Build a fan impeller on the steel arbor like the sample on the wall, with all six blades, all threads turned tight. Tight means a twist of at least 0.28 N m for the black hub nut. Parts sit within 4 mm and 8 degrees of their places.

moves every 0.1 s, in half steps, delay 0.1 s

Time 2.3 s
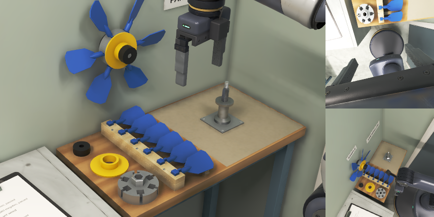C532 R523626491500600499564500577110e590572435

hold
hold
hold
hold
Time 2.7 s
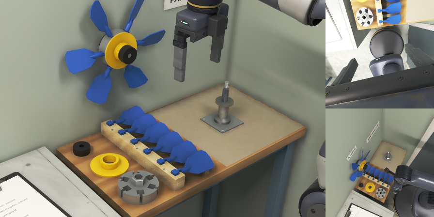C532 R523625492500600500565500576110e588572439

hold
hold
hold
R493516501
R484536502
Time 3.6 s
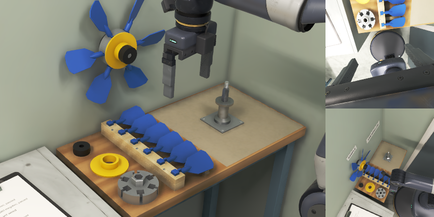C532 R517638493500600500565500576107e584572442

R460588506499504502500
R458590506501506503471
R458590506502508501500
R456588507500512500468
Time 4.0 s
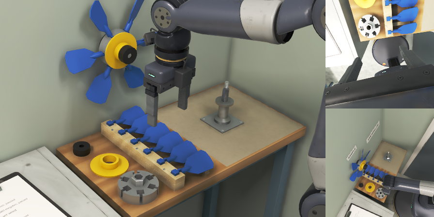C532 R508658495500600500567500574083e575574449

R456588507500514500500
R457586507501514503480
R465580504501512503500
R474572504500510500500
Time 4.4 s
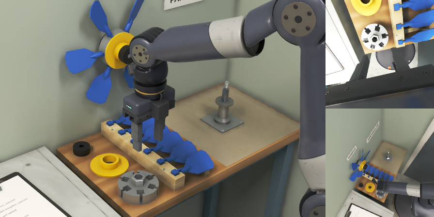C532 R498677496500600500574500567047e561578456

R486556502
R495540502
R500520500
hold
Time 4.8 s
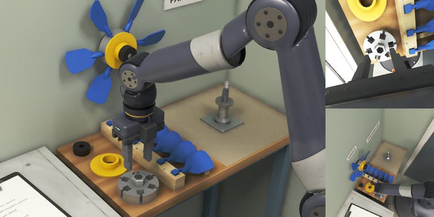C532 R494690497501600500577500564045e553582461

hold
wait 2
R504498500
hold
hold
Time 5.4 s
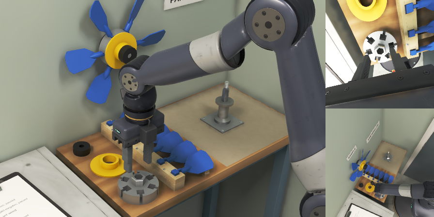C532 R494691497500600500577500564045e553582461

R502498501
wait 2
R503514499
R503532497
R503538497
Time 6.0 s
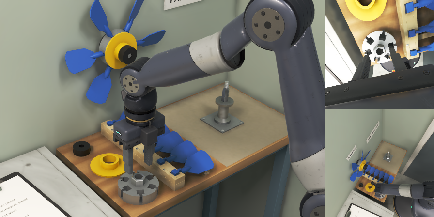C532 R495693497501600500577500564045e552583461

R503536497
R503532499
R503528499
R503516499
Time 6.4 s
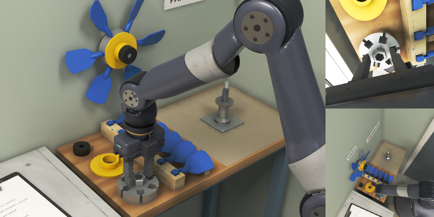C532 R495701496501600500577500564045e549585463

hold
hold
R502498501500500500460
R502500501500500500460
R502500501500500500460
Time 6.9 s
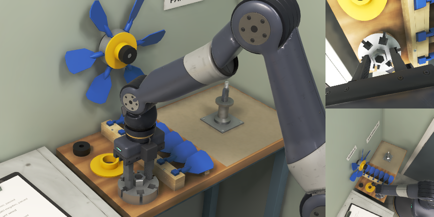C532 R495703496501600500577500564041e548586464

R502498501500500500463
hold
hold
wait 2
R503478499
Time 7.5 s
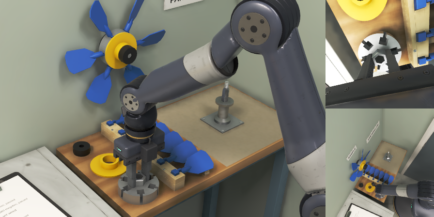C532 R495703496500600500577500564029e548586464

R502456501
R505430509
R512412518
R523410536
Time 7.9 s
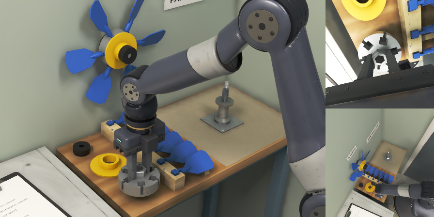C532 R495695497501600500577500564029e552583462

R535420555
R545440572
R549458583
R553476589
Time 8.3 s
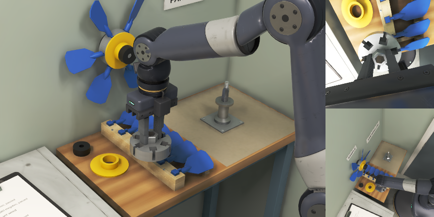C532 R502678508500600500577500564029e561579461

R555484590
R556486590
R557484589
R560482587
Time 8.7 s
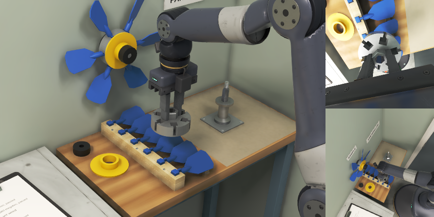C532 R514674528500600500577500564029e564581468

R561480586
R561476584
R560474581
R563470580
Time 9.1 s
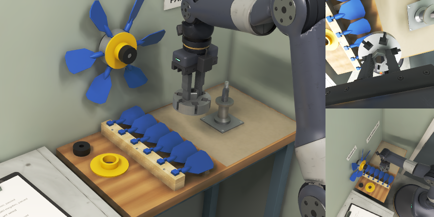C532 R528670547500600500577500564029e567583477

R564470578
R564472578
R562476578
R557484569
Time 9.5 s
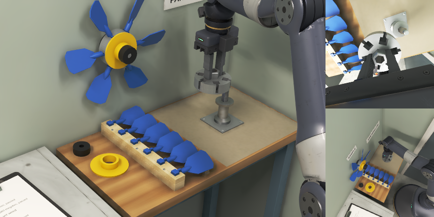C532 R542664564500600500577500564029e571588486

R549496557
R530514535
R515526515
R505518502
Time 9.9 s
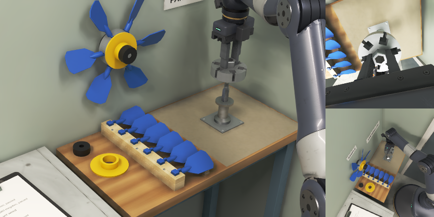C532 R552664577500600500577500564029e574593495

R503504499
hold
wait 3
R498496495
hold
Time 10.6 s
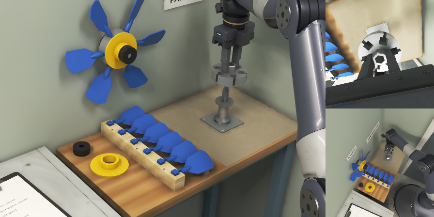C532 R553667577500600500577500564029e574594496

hold
hold
R501508503
R499520506
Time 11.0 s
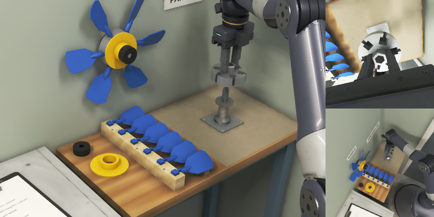C532 R553667577500600500577500564029e574594496

R498528504
R500530500
R501532498
R501532498
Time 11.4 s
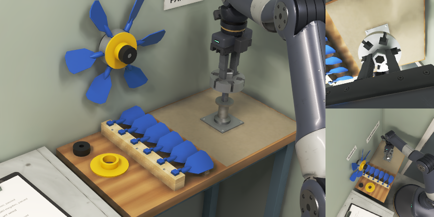C532 R552674578500600500577500564029e573596498

R501530498
R501530498
R501524498
R501518498
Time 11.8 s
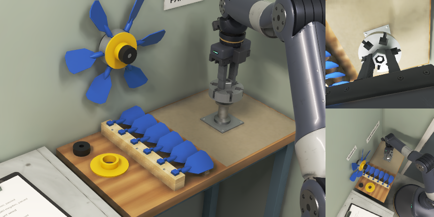C532 R552681578500600500577500564029e573597500

R501512498
R501510498
R501504498
hold
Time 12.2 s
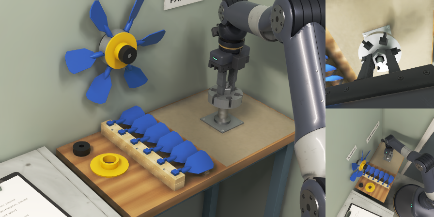C532 R552685578500600500577500564029e573598500

hold
R501496498
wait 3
R501498498500500500516
hold
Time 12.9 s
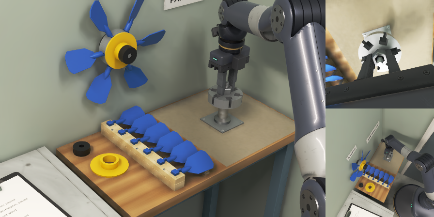C532 R552685578500600500577500564029e573598500

hold
hold
hold
hold
R501494498
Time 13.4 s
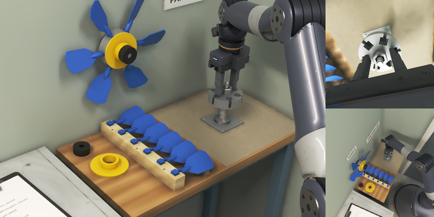C532 R552685578500600500577500564045e572598500

R501480498
R501464498
R502452496500502500500
R495456482500512500497
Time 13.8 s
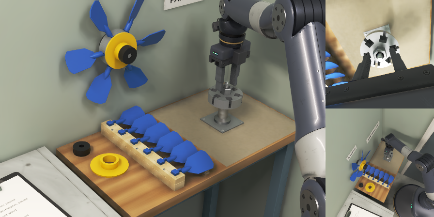C532 R552680578500600500577500564045e573597499

R482474453500532500500
R472492424500548500500
R468510409499556502497
R465522406499562502494
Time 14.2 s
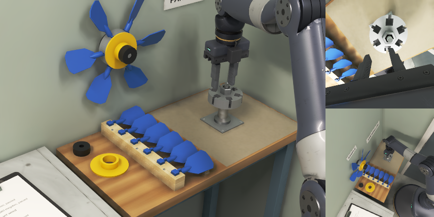C532 R547676567500600500591500541039e572591492

R465526406500564500500
R466526404500562500500
R466526404499562502500
R465526406499562502496
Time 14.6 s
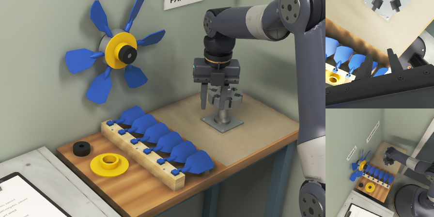C532 R539682546500600500600500495036e571584479

R465528406500562500500
R467528407500564500500
R466528409499562502500
R466528413499558502500
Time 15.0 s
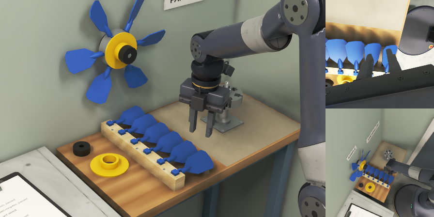C532 R531688526500600501587500450032e569580469

R469530425500550500500
R477530444500538500500
R485532465499522502500
R490528483
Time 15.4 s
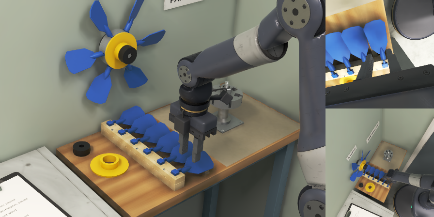C532 R525694512500600501567500426032e567578464

R496516494
hold
hold
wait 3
R501500503
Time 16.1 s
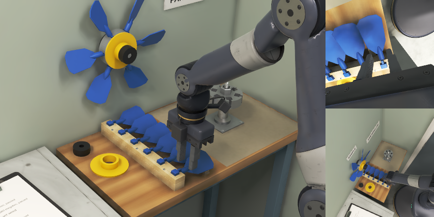C532 R523698510499600500565501424032e565579465

hold
hold
hold
R498512495
R493522490
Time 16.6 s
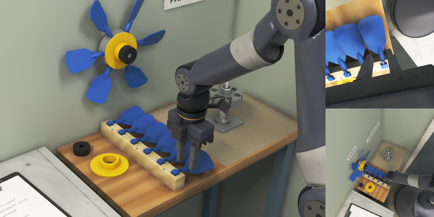C532 R523698510499600500565501424032e565579465

R491528490
R494526493
R499516497
R501504498
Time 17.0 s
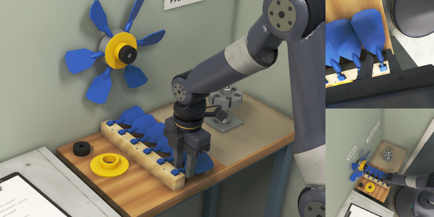C532 R522703508500600500565501424032e561581467

hold
R501498498500500500468
hold
hold
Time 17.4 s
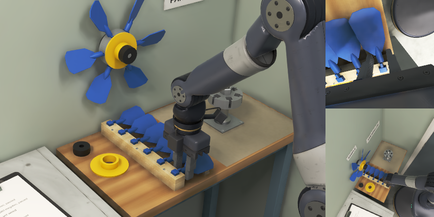C532 R522704508500600500565500424026e561581468

hold
hold
hold
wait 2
R502480501
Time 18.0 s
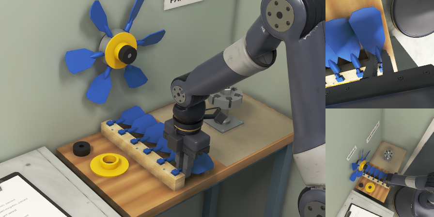C532 R522704508500600500565500424013e561581468

R503462503
R507452514500502500500
R513450530500506500500
R523450556500510500500
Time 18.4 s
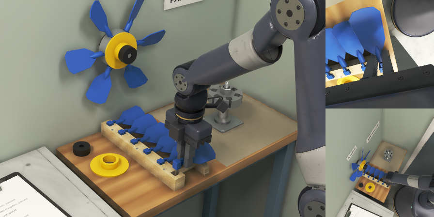C532 R522697509499600500564501423013e564579465

R533450580500514500500
R538454593500516500500
R540458594501518498500
R542460593503520499500
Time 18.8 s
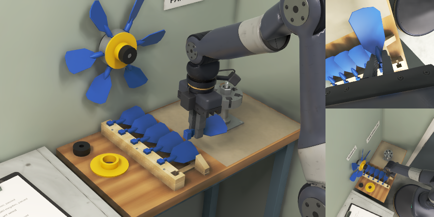C532 R530685528499600500555500416013e569579468

R545460592502524501500
R550458590500530500500
R554458585501538498500
R560456581501544498500
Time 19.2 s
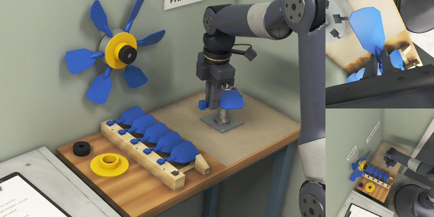C532 R540677548499600500536500407013e572582476

R565456577502550501500
R573460573502558501500
R575470568501562498500
R565498557501556498500
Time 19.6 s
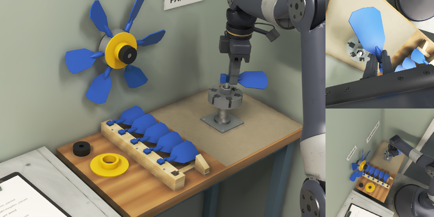C532 R553669562499600501503501400013e576585484

R552528547500544500500
R535552531500530500500
R519564517503516499500
R507558503503506499500
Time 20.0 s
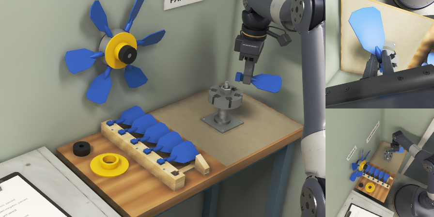C532 R566675573500600500467500406013e579590492

R503544499500502500500
R501526498
hold
hold
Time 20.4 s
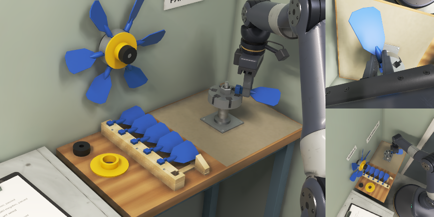C532 R566684573500600501465501406013e579593496

hold
hold
hold
R499498497
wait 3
R502506496
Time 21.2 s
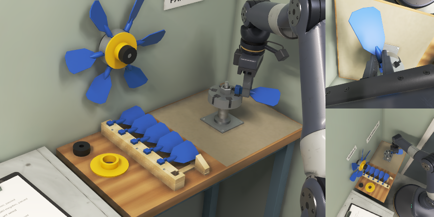C532 R566684573500600501466501406013e579592495

R502516495
R502522496
R501522498
R501522498
